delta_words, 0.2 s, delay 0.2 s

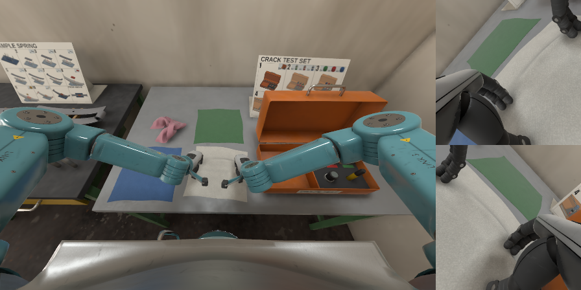R 87 563 263, 0 100 -1, -2 1 100, 56, tips 15 11 124, 21 83 125, 4 82 125. L -88 563 279, 0 100 -1, -18 -1 -98, 56, tips 15 -11 124, 21 -82 125, 4 -82 125. Base. Head 0 54. Camera 1399, 0 81 58, 100 0 0

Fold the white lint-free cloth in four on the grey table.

R up 3 away 1 tipaway 0 open 5t500498500i500502500m500505501 L left 1 up 3 tipaway 0 open 4t500501500i500498500m500497501 B500500500
